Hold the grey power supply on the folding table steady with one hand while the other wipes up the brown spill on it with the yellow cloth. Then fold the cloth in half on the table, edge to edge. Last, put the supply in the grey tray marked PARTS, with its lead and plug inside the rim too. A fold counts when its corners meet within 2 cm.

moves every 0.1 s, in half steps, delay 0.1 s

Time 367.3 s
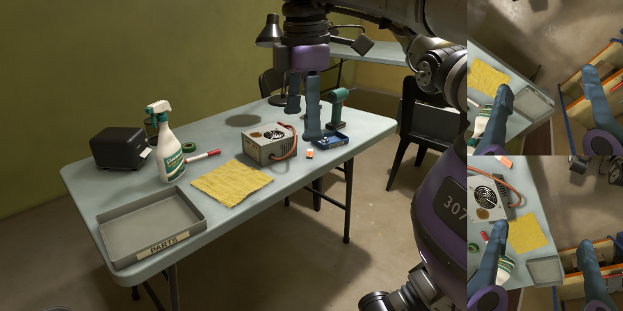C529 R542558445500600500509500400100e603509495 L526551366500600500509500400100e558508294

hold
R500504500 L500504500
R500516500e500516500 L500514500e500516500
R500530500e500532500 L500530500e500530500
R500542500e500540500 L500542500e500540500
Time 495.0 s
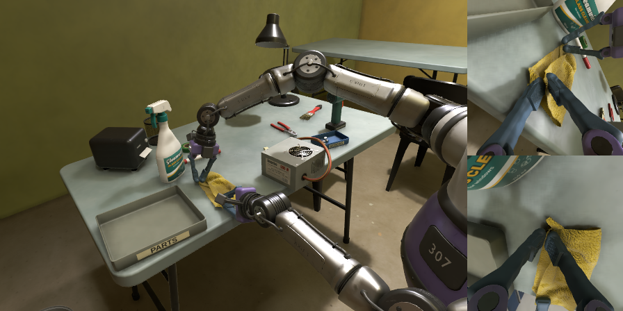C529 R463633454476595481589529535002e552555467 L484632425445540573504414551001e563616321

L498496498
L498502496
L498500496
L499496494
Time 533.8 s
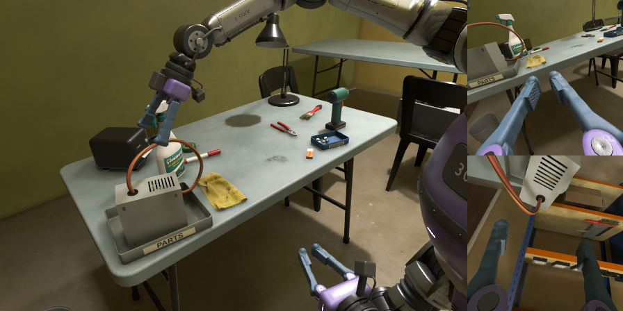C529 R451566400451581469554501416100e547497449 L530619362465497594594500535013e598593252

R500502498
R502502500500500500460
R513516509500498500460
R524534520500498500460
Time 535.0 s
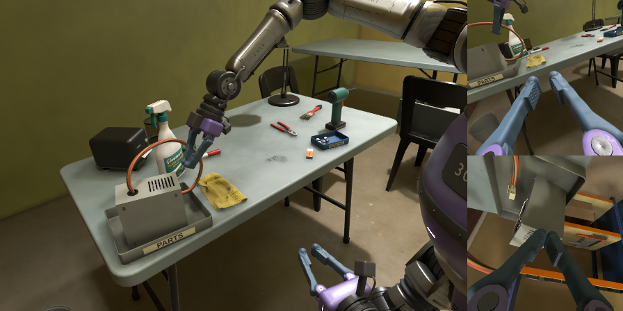C529 R465596412453581466558500418000e550505462 L530619362465497594594500535013e598593252

R494582505e481556492
R494582505e483560492
R494576503e485558489
R492566501e489556491
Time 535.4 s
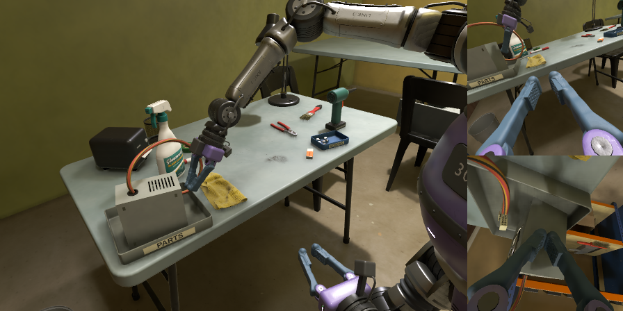C529 R464613413453582466558500418000e546518461 L530619362465497594594500535013e598593252

R485544495500504500500
R479524494500508500500
R477508492500508502500
R481504496500506500500
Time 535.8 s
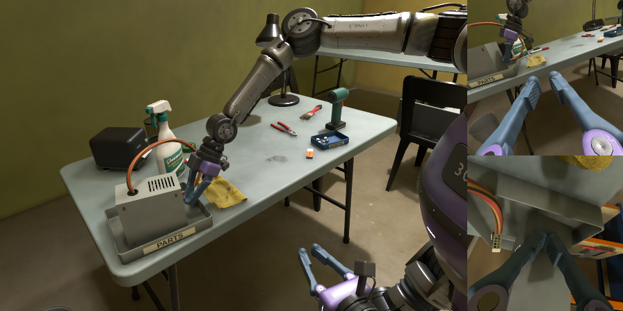C529 R460623413452582468555500416000e543527457 L530619362465497594594500535013e598593252

R482500498
R482500498
R482500498
R484500498
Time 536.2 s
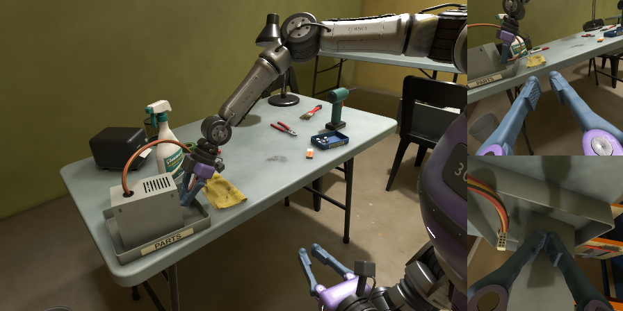C529 R457623412451582469553499415000e542529455 L530619362465497594594500535013e598593252

R482500498
R482500498
R490500499
hold
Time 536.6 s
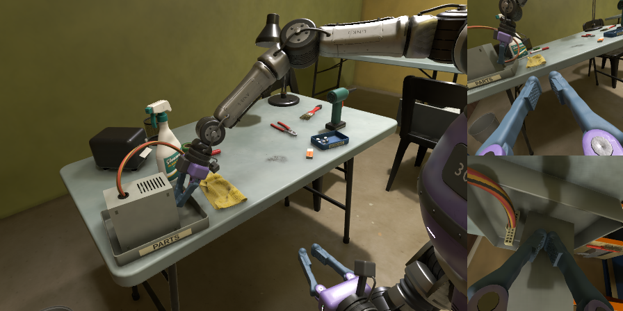C529 R453623412451582469553499415000e541533453 L530619362465497594594500535013e598593252

hold
hold
hold
R498502500
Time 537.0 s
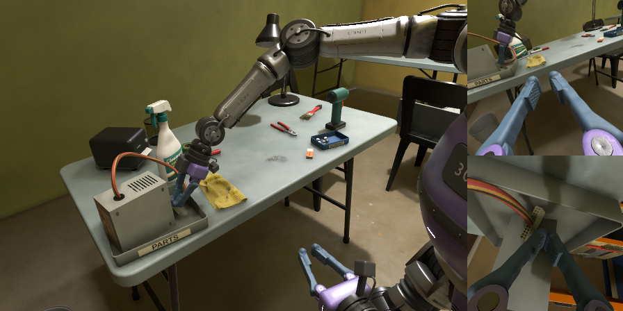C529 R453623412451582469553499415000e541533453 L530619362465497594594500535013e598593252

hold
hold
hold
hold
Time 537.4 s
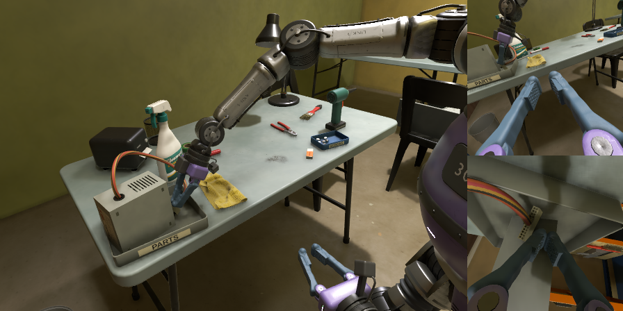C529 R453624412451582469553499415000e541534453 L530619362465497594594500535013e598593252

hold
L500502500
Re500500502 L500508500e500508500
R500498500e500502504 L500516500e500518500
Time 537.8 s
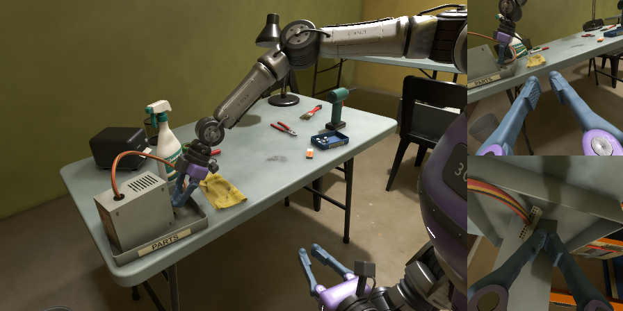C529 R453624412451582469553499415000e541534453 L530619362465497594594500535013e598593252

Re501504506 L500522500e500526500
Re503504506 L500528500e500530500
Re503506506 L500534500e498534500
Re503508506 L500536500e498536500
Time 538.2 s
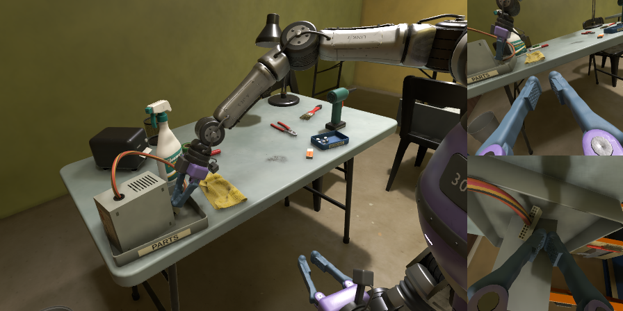C529 R453624412451582469553500415000e542534454 L530625362465497594594500535013e598598252

Re505510506 L500534500e500536500
R500500500e505510506 L500532500e500534500
Re504508504 L500528500e500530500
R500502500e502508502 L500522500e500522500
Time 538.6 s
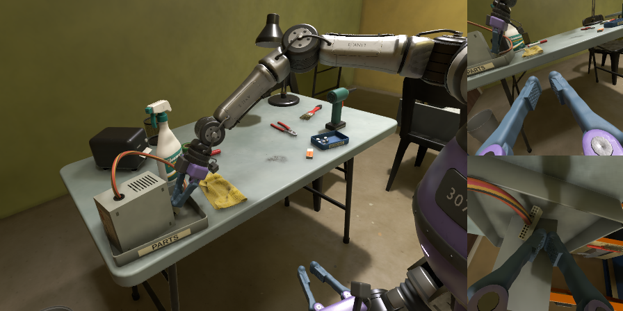C529 R453624412451582469553500415000e542536455 L530633362465497594594500535013e598606252

Re502506502 L500514500e500514500
hold
hold
hold
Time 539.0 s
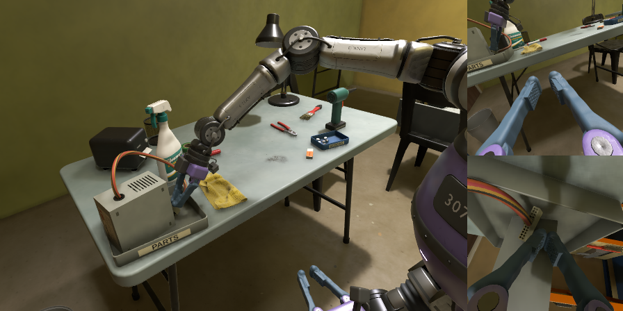C529 R453624412451582469553499415000e543537456 L530635362465497594594500535013e598609252

hold
R506478503500496502540
R511452505498490504540
R501432510495484509540
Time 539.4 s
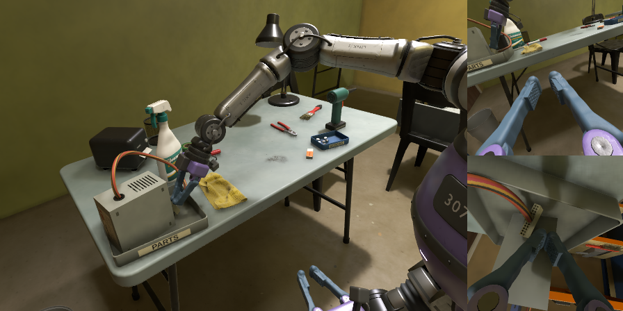C529 R453620412451581468555500417002e544536457 L530635362465497594594500535013e598609252

R487424511493480509540
R471422509491478511540
R458428500491476511540
R448450483495484507536
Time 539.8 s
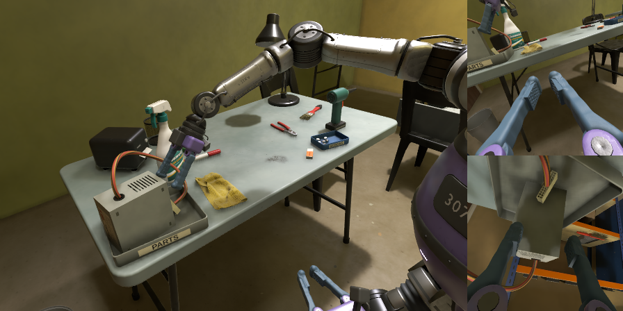C529 R449604414451575456567500426076e548536465 L530635362465497594594500535013e598609252

R444474463
R445490449498498502500
R449498449
R460504458
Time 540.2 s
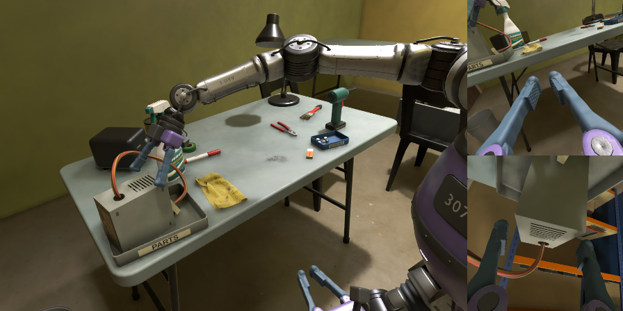C529 R438598406452573451572500430100e542542453 L530635362465497594594500535013e598609252

R469506469
R478508482
R485512487
R487514489
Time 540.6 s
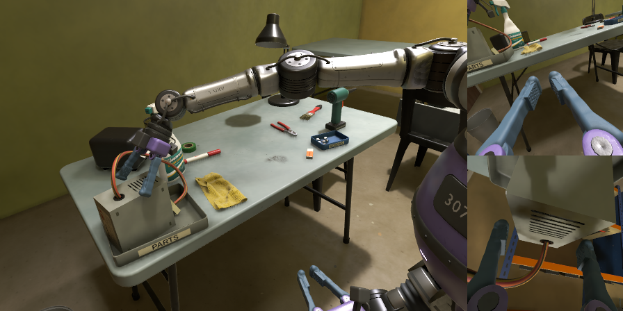C529 R431600400452573451571500430100e537548437 L530635362465497594594500535013e598609252

R491514489
R495510494
R498504500
hold
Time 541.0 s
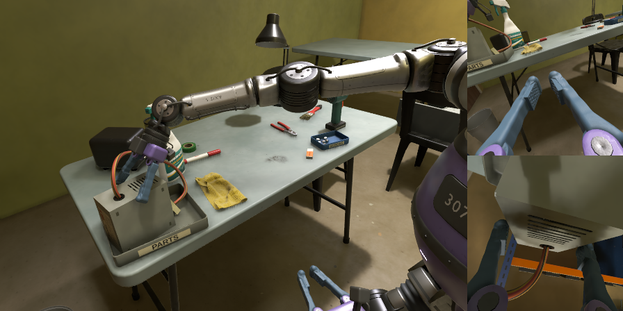C529 R430602398452573451571500430100e536553427 L530635362465497594594500535013e598609252

hold
R500500500500500500460
R500500500500500500460
R500498500500500500460
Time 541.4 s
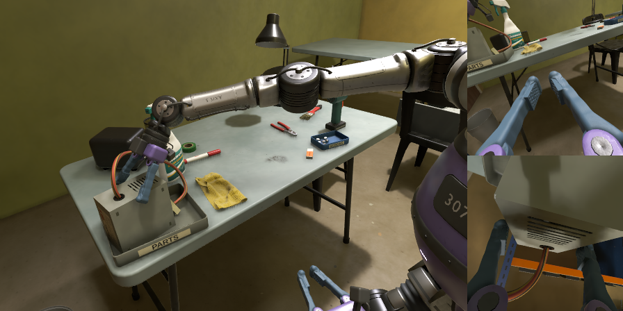C529 R430602398452573451571500430100e536553427 L530635362465497594594500535013e598609252

hold
R500500500500500500490
R500500500500500500490
R500500500500500500490
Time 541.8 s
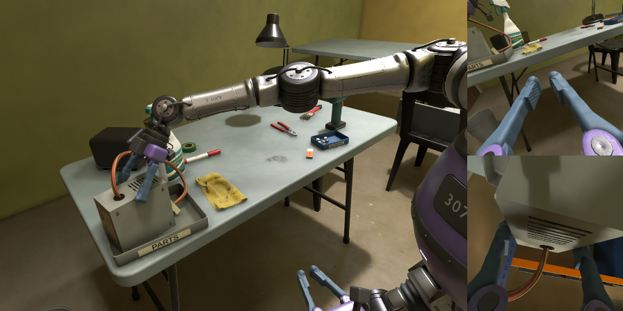C529 R430602398452573451571500430089e536553427 L530635362465497594594500535013e598609252

hold
hold
hold
hold
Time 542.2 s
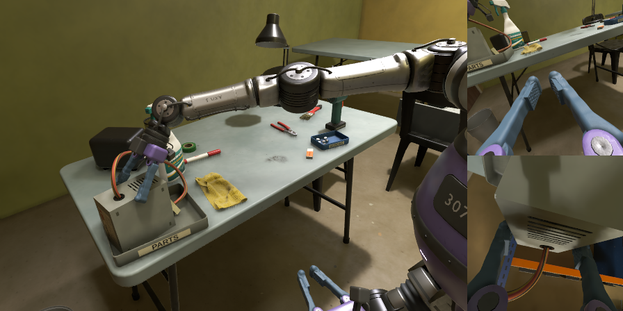C529 R430602398452573451571500430089e536553427 L530635362465497594594500535013e598609252

R502492500500502500500
R504486502
R506480503500502500500
R506476501
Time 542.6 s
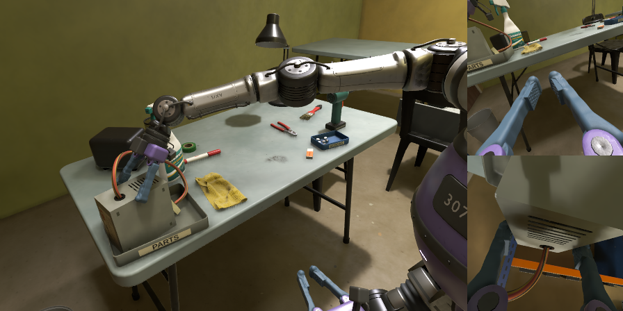C529 R430602398452573452571500429089e536551432 L530635362465497594594500535013e598609252

R508482501500504500460
R506484501500508500490
R506482501500512500490
R508482497500514500490
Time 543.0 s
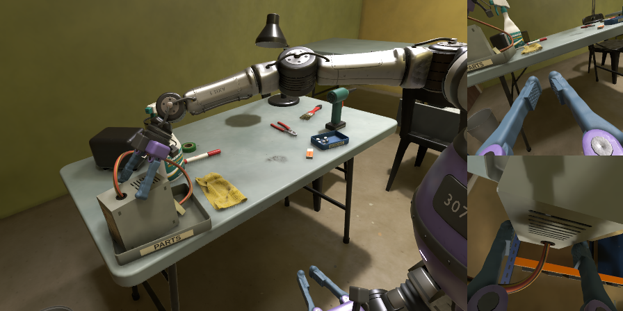C529 R432600398450574455568500426086e537546438 L530635362465497594594500535013e598609252

R508486497498514502500
R510482499498514502500
R510482501498514500500
R508486499500510500500
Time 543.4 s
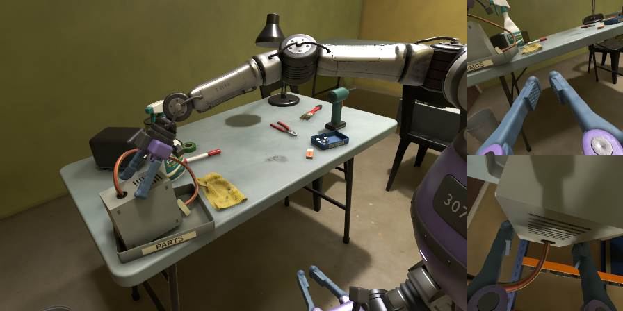C529 R433598398445573459560501420086e538540443 L530635362465497594594500535013e598609252

hold
R502492500
hold
hold
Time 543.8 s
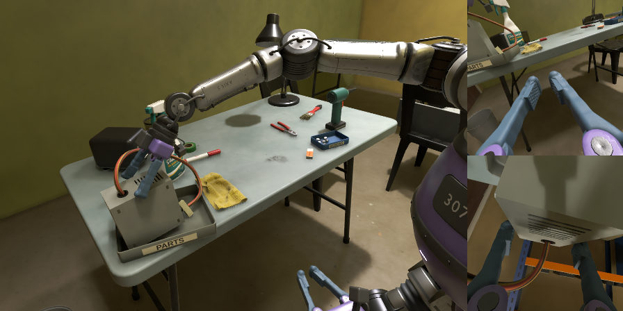C529 R434597398444573462557500418085e539537443 L530635362465497594594500535013e598609252

hold
hold
R504490502
hold
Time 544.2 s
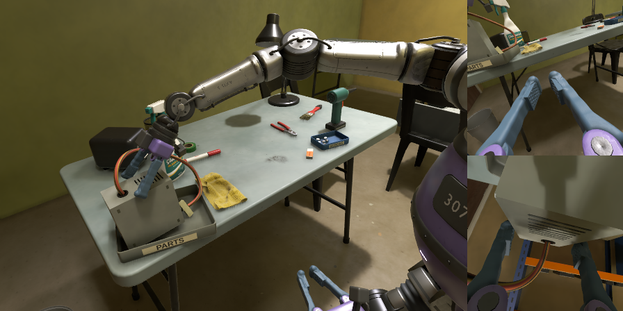C529 R434597398444573462557500418085e539537444 L530635362465497594594500535013e598609252

R502490502500502500500
hold
R502492500
hold
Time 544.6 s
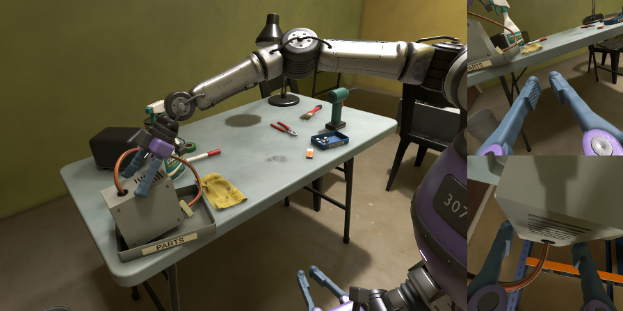C529 R434597398444574462556500417085e539537444 L530635362465497594594500535013e598609252

R499494494
R495492488
R495492486
R493492487498500502500
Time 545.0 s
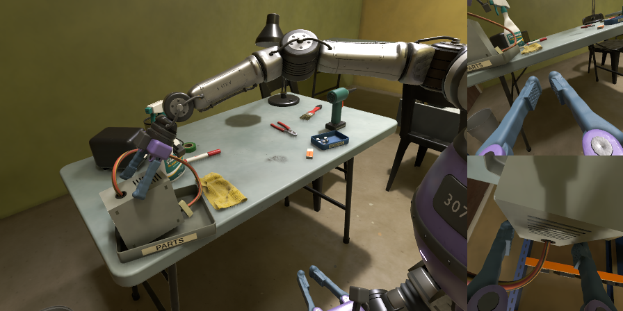C529 R433597396444574462556500417086e538537442 L530635362465497594594500535013e598609252

R493492489
R493494487
R495492486
R495492488
